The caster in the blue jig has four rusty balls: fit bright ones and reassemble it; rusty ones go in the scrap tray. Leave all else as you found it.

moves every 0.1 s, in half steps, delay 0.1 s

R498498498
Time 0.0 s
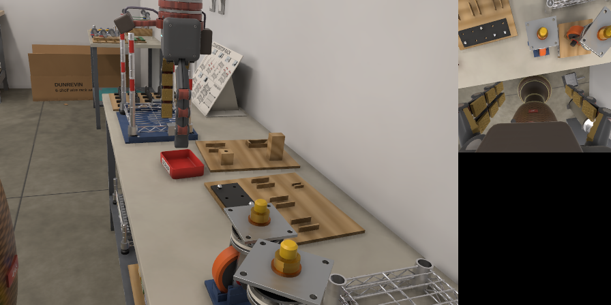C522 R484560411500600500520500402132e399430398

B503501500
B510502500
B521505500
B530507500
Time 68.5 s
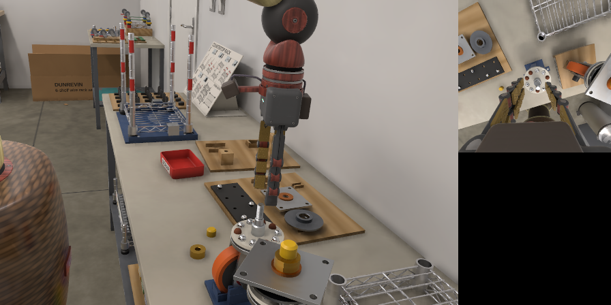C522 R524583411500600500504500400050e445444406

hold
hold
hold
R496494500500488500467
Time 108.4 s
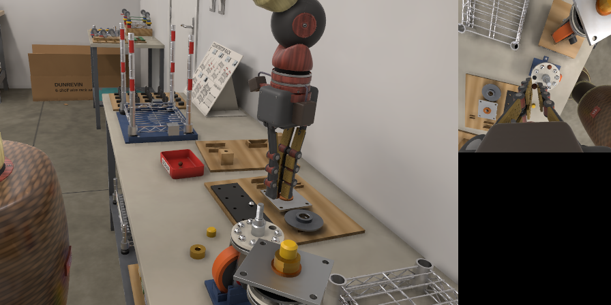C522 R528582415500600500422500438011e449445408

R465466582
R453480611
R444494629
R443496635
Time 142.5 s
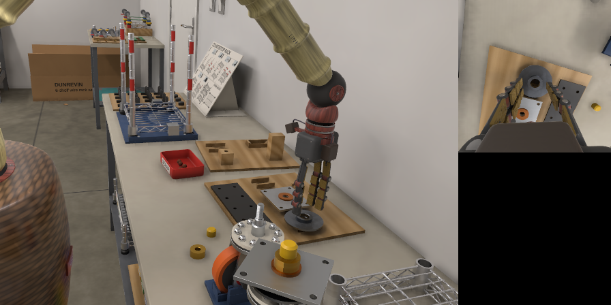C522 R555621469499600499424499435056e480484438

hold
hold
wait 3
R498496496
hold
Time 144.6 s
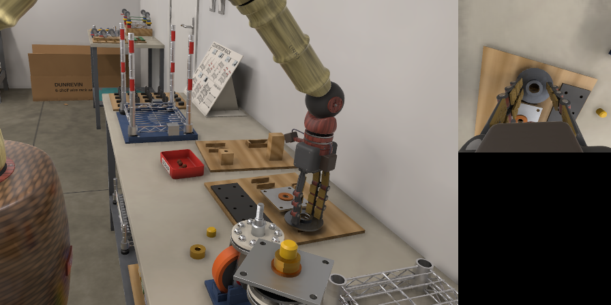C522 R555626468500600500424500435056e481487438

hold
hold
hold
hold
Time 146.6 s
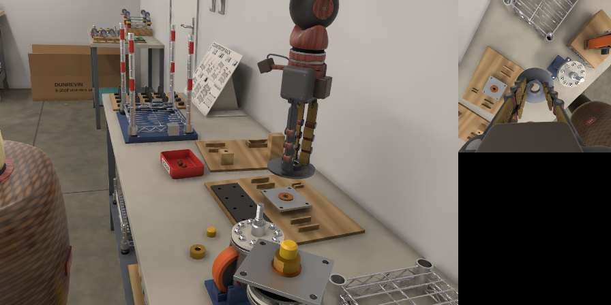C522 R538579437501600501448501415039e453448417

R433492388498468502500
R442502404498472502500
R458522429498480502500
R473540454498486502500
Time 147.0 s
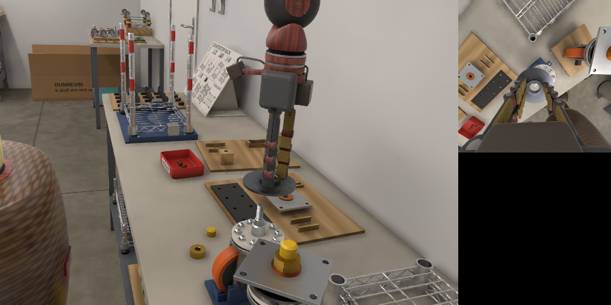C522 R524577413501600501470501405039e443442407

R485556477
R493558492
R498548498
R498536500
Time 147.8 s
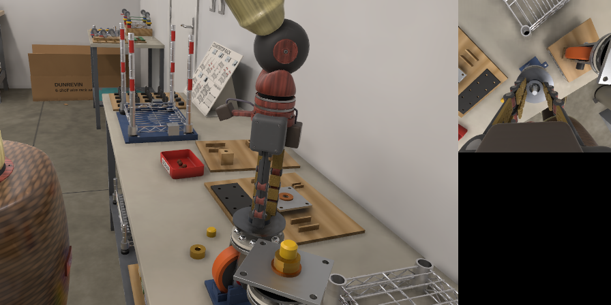C522 R521593409500600500474500403039e449447406

hold
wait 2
R498496502
hold
hold
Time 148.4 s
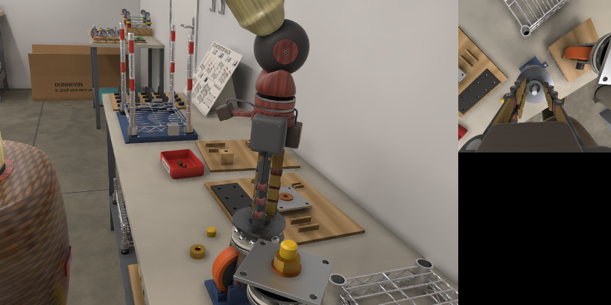C522 R521593409500600500474500403039e449447406

hold
R500500498
R500504498
R498508498
R498510500
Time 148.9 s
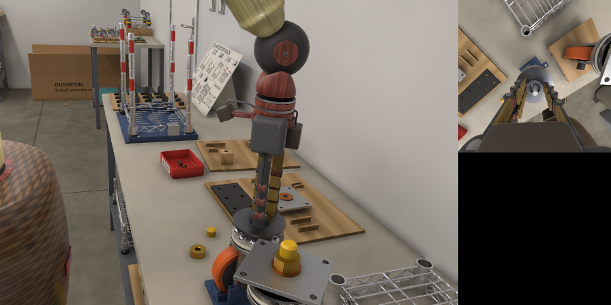C522 R522593409500600500474500403039e450448406

R498510500
R498508500
hold
hold
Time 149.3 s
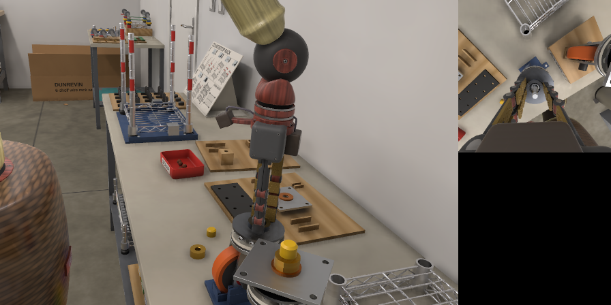C522 R522596409500600500474500403039e451449406

hold
R498498500500500500540
R498498500500500500540
R498496500500500500540
R498496500500500500540
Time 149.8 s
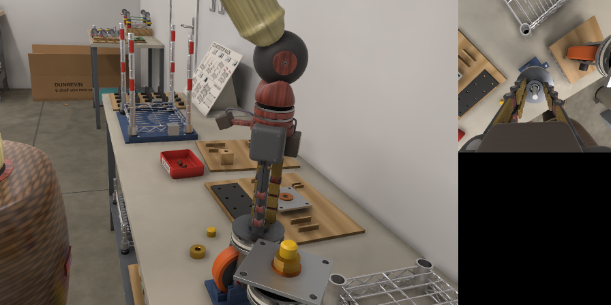C522 R522597409500600500474500403038e452449406

R498496498500500500540
R498498498500500500540
R498498498500500500540
R498498500500500500540
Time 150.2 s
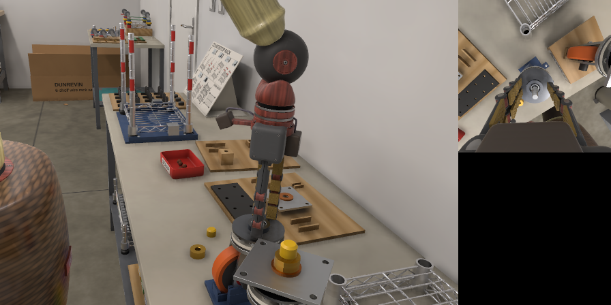C522 R522597409500600500474500403064e452449406

R498496500502500500540
R498496500502500498540
R498496498500500498537
hold
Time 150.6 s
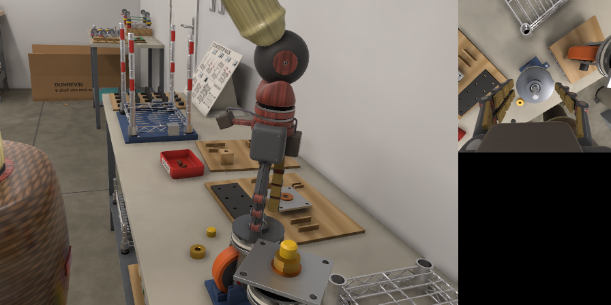C522 R522597409500600500474500403099e452449406

hold
hold
hold
hold
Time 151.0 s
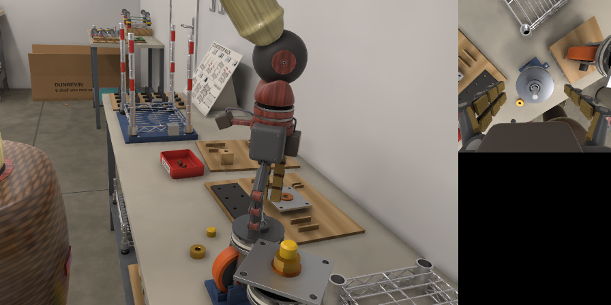C522 R522597409500600500474500403128e451449406

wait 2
R498490500
R498478500
R498456498
R496434498
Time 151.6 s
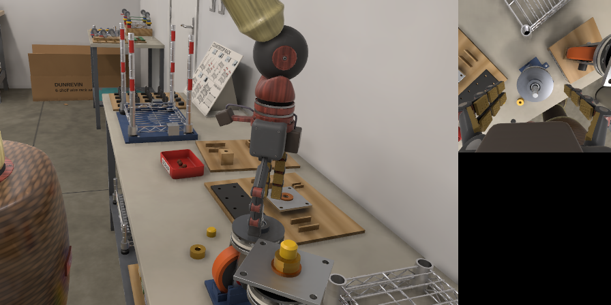C522 R522594409501600500474500403128e450448406

R502422506500498500500
R505428520500496502500
R515448549500490502500
R527470584500482502500
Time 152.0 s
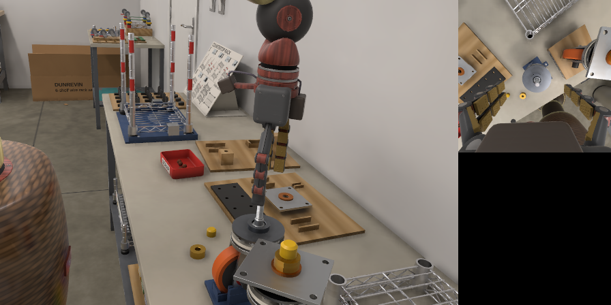C522 R522582411501600500475500403128e443443406

R535488612500474500500
R538498629500470500500
R540504635502470500500
R540510637502470500500
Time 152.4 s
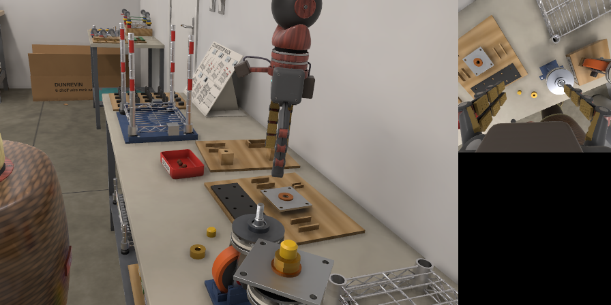C522 R529578431500600499491499400128e447445415

R540520635502470498500
R540528633502470498500
R540540629504470498500
R538552625504472500500
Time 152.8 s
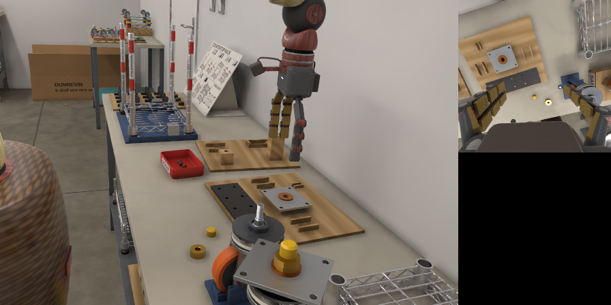C522 R538583462500600499514499401128e456453428

R535568616502474498500
R533584606502476498500
R527600588504480498500
R522612567504484498500
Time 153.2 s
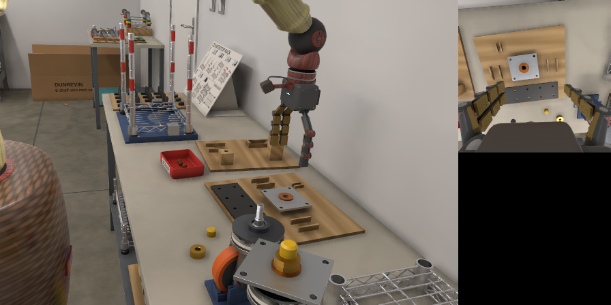C522 R545598486499600498532499405128e467468443

R513614545504488498500
R506604524
R503582508502498496500
R500558500
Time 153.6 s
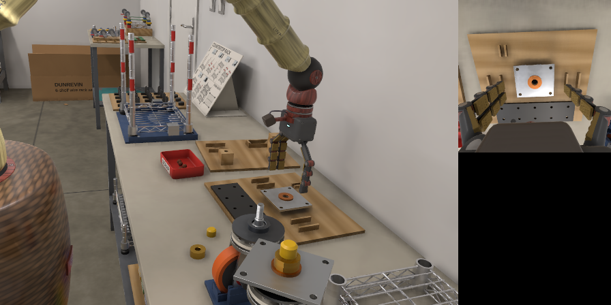C522 R548620495499600499538500407128e475486451

R498534498
R498514496
R498502496
hold
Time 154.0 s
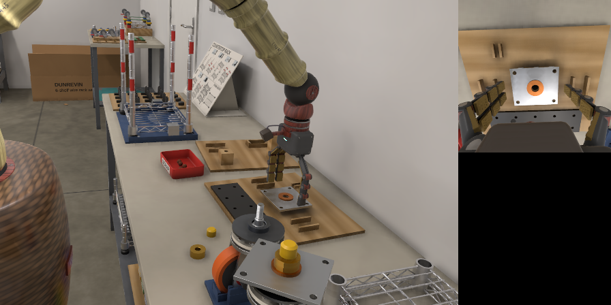C522 R548627495500600500538500408128e477491453

R498498498
hold
hold
R498504498
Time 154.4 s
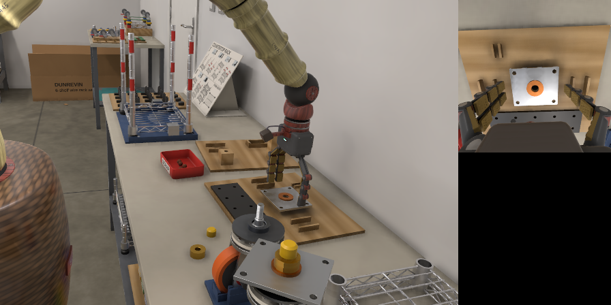C522 R548627495500600500538500408128e477491453

R496510496
R496516496
R498514498
hold
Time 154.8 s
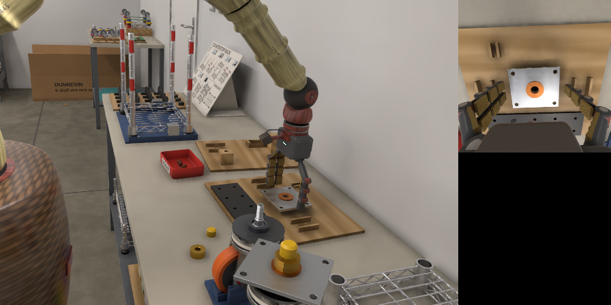C522 R548630495500600500538500408128e477493453

hold
hold
R498496498
hold
hold
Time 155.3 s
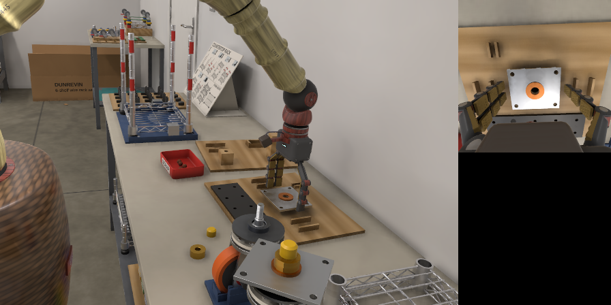C522 R548631495500600500538500408128e478494453

R498496498500500500475
hold
hold
hold
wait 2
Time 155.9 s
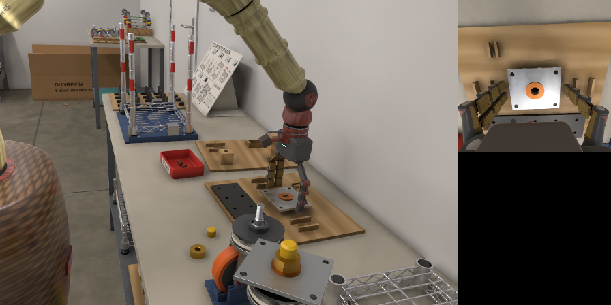C522 R548631495500600500538500408121e478494453

hold
hold
hold
R498496498500500500492
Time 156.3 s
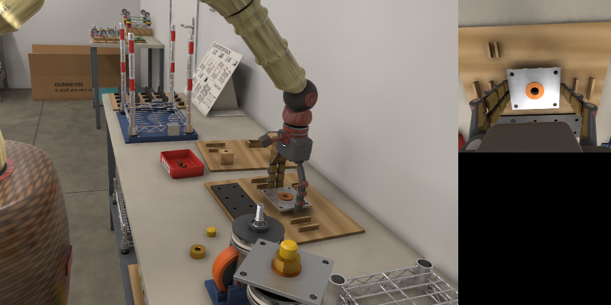C522 R548631495500600500538500408109e478494453

R498494498
R498488498
R498476498
R500458498
R498440496
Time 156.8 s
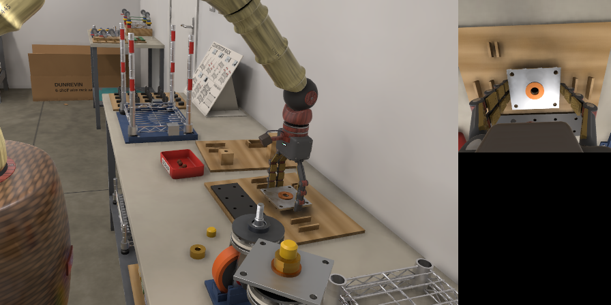C522 R548629495500600499538499408109e477493453

R497424492
R493412484
R494400474
R487396457
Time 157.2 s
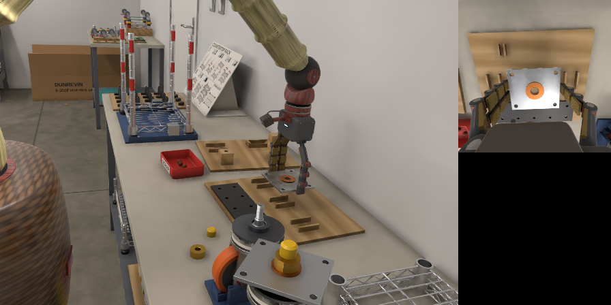C522 R547615493501600500538500408109e474484451

R482394441
R475400422500502502500
R470410404
R465424388500502502500
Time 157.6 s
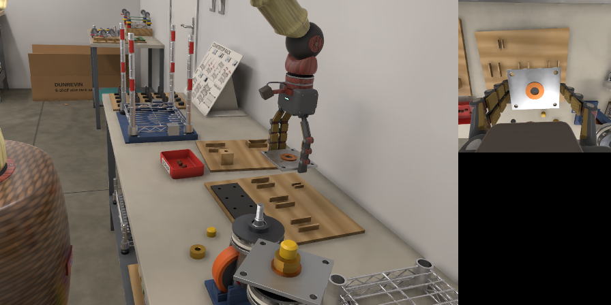C522 R543596480501600500537500407109e466468442

R462434377500502500500
R460446371
R458458367498504502500
R456470365
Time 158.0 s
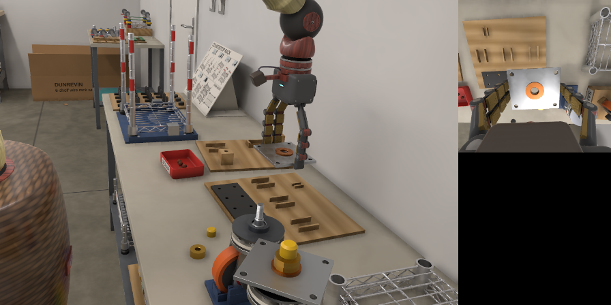C522 R536585456501600501537501407109e457454428

R456478365498504502500
R458484369
R462486377498502500500
R465494392
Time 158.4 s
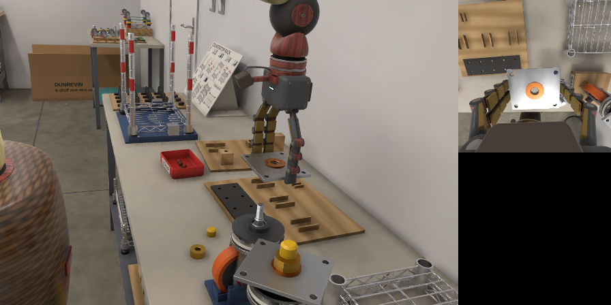C522 R528581430500600501535501406109e448446415

R472500406498502500500
R477508424
R484516443
R486522463
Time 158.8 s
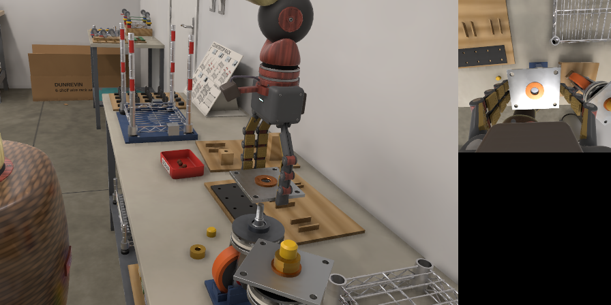C522 R522583413501600501533501406109e444443407

R491522481
R495514492
R498504498
R498496498500502500500
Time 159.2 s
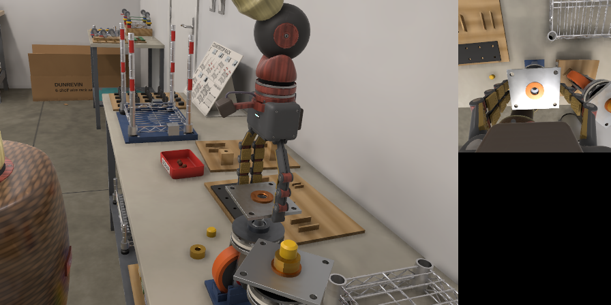C522 R521587409500600500534500406109e446445406

hold
Re518498501
hold
hold
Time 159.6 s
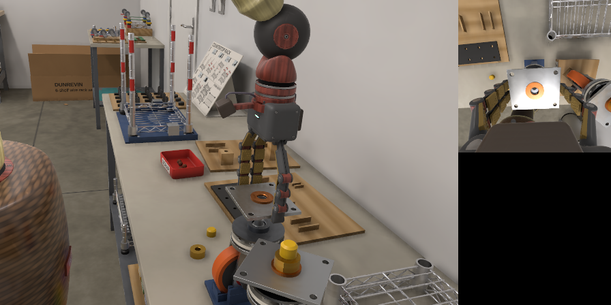C522 R521588409500600500533500406109e446445406

R498506500
R498516500
R496526500
R498528500
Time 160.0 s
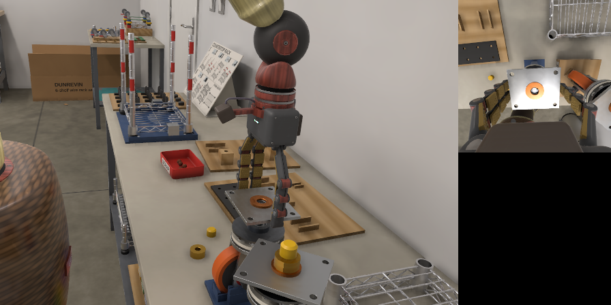C522 R521590409500600500533500405109e448445406

R498526500
R498522500
R498516498
R498512498
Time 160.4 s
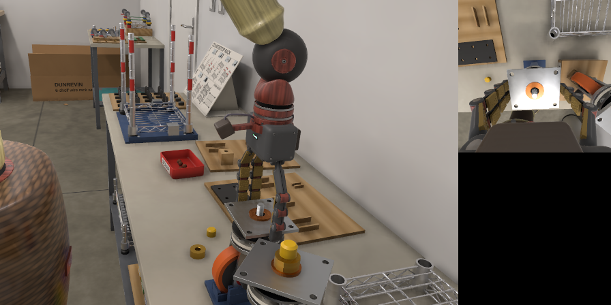C522 R521597409500600500533500406109e451448406

R500504498
R498500500
hold
hold
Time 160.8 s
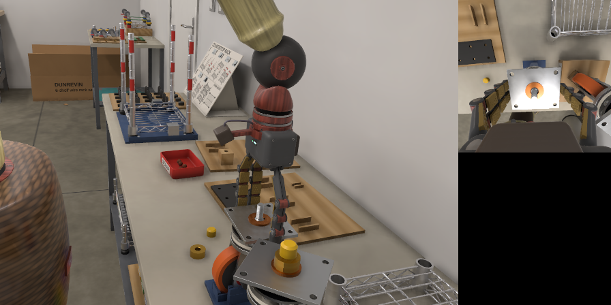C522 R521599409500600500533500406109e453450406

R498498500500500500511
hold
hold
hold
hold
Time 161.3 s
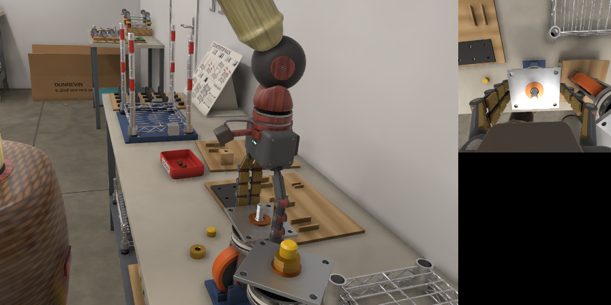C522 R521599409500600500533500406109e453450406

hold
hold
hold
hold
hold
